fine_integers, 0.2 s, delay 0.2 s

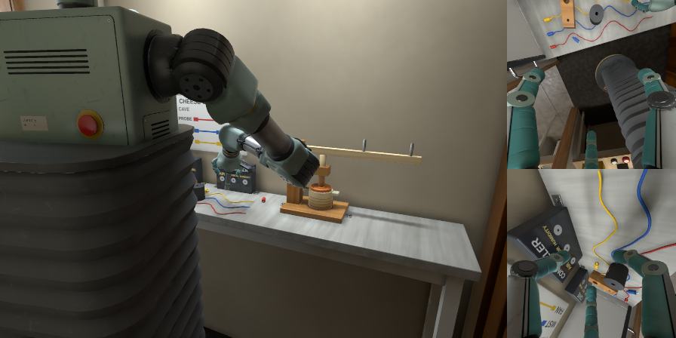R 578 -107 941, 56 25 -79, -62 76 -20, 73, tips 0 -45 147, 39 22 147, -39 22 147. L 432 135 1217, 0 0 -100, 0 -100 0, 142, tips 0 82 147, 71 -41 147, -71 -41 147. Base. Camera -507 -409 1296, 94 18 -28, 18 -98 -1
57814,-10668,94064,-9086,23029,366,7339,0,-4488,14667,3865,2230,14698,-3870,2213,14686,43211,13473,121730,-31404,-18,30,14210,0,8200,14657,7109,-4105,14653,-7109,-4105,14653,0,0,0

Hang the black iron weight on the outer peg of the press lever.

58799,-1739,93107,-11785,25433,267,7349,0,-4503,14668,3865,2252,14721,-3841,2264,14693,43215,13502,121722,-31420,-18,53,14210,0,8202,14656,7110,-4106,14652,-7110,-4105,14652,-9,-15,-2
